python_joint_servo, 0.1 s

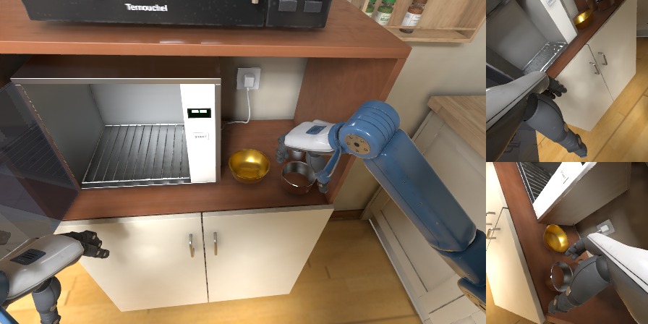R joints 26 25 -34 125 20 -94 8, 644 -113 915, 13 -21 -97, 84 55 0, 126, tips 21 -7 177, 34 140 178, 9 140 178, -14 57 94, -30 55 85. L joints -39 43 25 134 52 -61 -6, 424 440 814, 1 0 -100, -94 34 -1, 136, tips 21 16 175, 30 -149 177, 6 -149 178, -18 -150 173, -40 -147 146. Torso joints 399. Camera 166 146 1445, 70 -13 -71, -12 -99 6
right.servo_j([0.462, 0.434, -0.597, 2.186, 0.355, -1.643, 0.143])
right.gripper.move(0.126)
right.move_thumb(0.021, -0.007, 0.177)
right.move_index(0.034, 0.140, 0.178)
right.move_middle(0.009, 0.140, 0.178)
right.move_ring(-0.014, 0.057, 0.094)
right.move_little(-0.030, 0.055, 0.085)
left.servo_j([-0.685, 0.750, 0.442, 2.341, 0.915, -1.060, -0.106])
left.gripper.move(0.136)
left.move_thumb(0.021, 0.016, 0.175)
left.move_index(0.030, -0.149, 0.177)
left.move_middle(0.006, -0.149, 0.178)
left.move_ring(-0.018, -0.150, 0.173)
left.move_little(-0.040, -0.147, 0.146)
torso.move(0.399)

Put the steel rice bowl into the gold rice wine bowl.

right.servo_j([0.482, 0.398, -0.613, 2.125, 0.259, -1.636, 0.192])
right.move_little(-0.030, 0.056, 0.085)
left.servo_j([-0.687, 0.749, 0.443, 2.342, 0.916, -1.059, -0.107])
left.move_thumb(0.021, 0.015, 0.175)
left.move_index(0.030, -0.148, 0.177)
